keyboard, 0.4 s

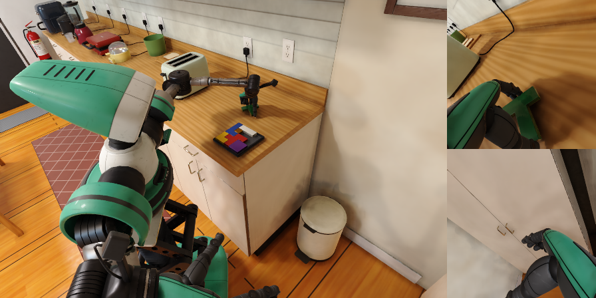R -15 407 176, 66 36 66, 67 12 -73, 96, tips 15 -12 123, 21 106 124, 4 106 125, -13 107 122, -28 104 102. L 66 710 1092, 1 100 0, 22 0 -98, 85, tips 15 1 125, 23 -99 126, 6 -99 125, -9 -40 58, -21 -40 53. Base. Camera 737, -8 66 75, 99 11 0

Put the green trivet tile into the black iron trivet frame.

L> d7 r38 s11 e13 x15 ring -1 -2 -1
